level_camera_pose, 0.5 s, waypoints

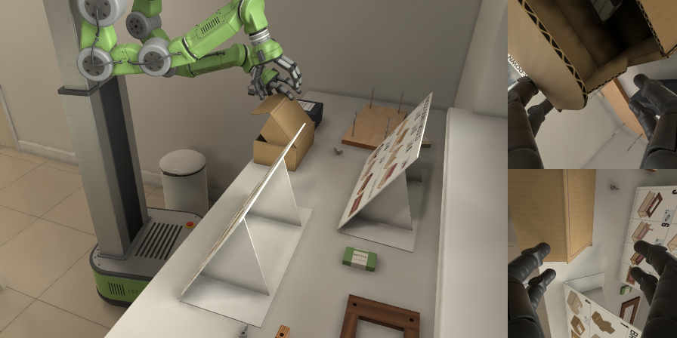R 80 467 1211, 38 92 -12, 87 -40 -28, 99, tips 19 -57 147, 18 57 147, -18 57 146, -18 -57 146. L 134 577 1373, 72 50 -48, -7 74 67, 99, tips 18 57 147, 18 -58 146, -18 -57 146, -18 57 146. Base. Camera 723, 0 53 85, 100 0 0
R520617553538592488587460472099t500500500i500500500m500500500r500500500 L533644593572550452493574567099t500500500i500500500m500500500r500500500 B500500500

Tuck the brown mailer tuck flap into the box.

R518623563519598491589479460098 L534644593572550451493574567096i500503501
